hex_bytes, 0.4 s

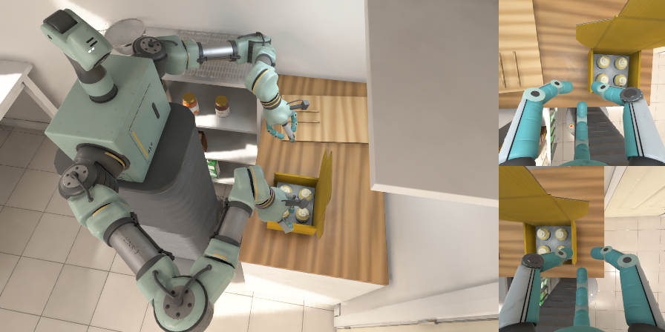R 86 831 293, 42 91 -1, -60 27 -75, 33, tips 0 -25 147, 21 12 147, -22 12 147. L 113 831 582, 40 91 -13, 32 -27 -91, 34, tips 0 25 147, 21 -13 146, -22 -12 146. Base. Camera 1099, -2 87 49, 100 2 0

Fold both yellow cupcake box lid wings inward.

8867C28487E576D802C3F80080080080080080080080080087D84C85783677980AC2D800800800800800800800800800800800800
